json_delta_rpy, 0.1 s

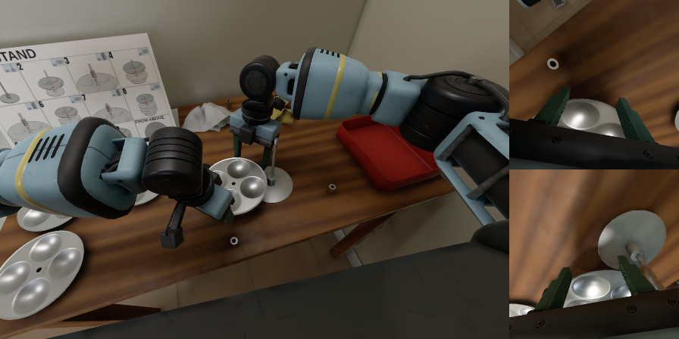R 531 -70 59, -16 15 -98, -64 -77 -1, 70. L 402 38 58, 12 -9 -99, 63 78 1, 70. Base. Camera 198 -15 469, 58 -12 -80, -20 -98 0

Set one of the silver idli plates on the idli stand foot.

{"right": {"position": {"x": 0.0, "y": 0.1, "z": 5.6}}, "left": {"position": {"x": -0.5, "y": 0.2, "z": 5.8}}}
